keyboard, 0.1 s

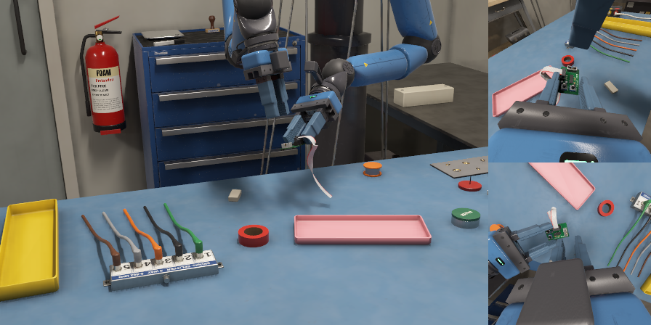R 57 316 1181, 19 95 -26, -67 -7 -74, 22. L 102 381 1204, -48 43 -77, -74 28 62, 39. Camera 525, -1 34 94, 100 3 0

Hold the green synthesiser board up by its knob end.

R> d7 f6 w4 L> a1 r3 w1 k1 x39
